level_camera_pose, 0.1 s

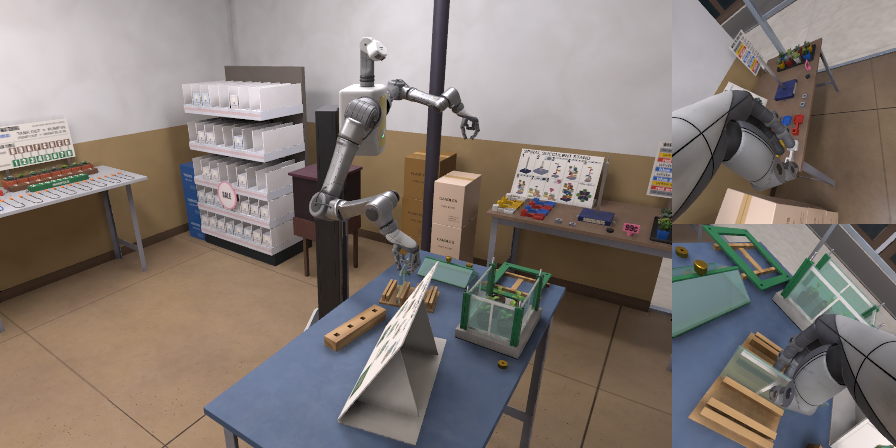R 224 731 1410, -6 100 2, 93 6 -36, 18, tips 16 34 134, 25 67 135, 7 68 135, -11 43 71. L 689 466 2376, 0 100 0, -100 0 3, 18, tips 16 -34 134, 26 -68 135, 7 -68 135, -11 -44 71. Base. Camera 851, -1 37 93, 100 2 0
R556683603494600502593506464018t500500500i500500500m500500500r500500500 L672617844500600500400500503018t500500500i500500500m500500500r500500500 B500500500

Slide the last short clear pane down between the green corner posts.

R556683603494600502593506464010t501507500i500493500m500493500
